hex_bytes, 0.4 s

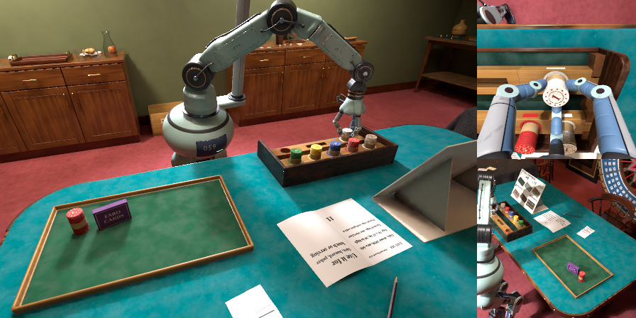R 445 488 1021, -1 100 1, 98 1 -20, 32, tips 0 -25 146, 20 13 146, -20 12 146. Base. Camera 558, -1 51 86, 100 2 0

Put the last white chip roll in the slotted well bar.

8008007FB800800800A5D8006C28529518CB8736A88BF872800800800
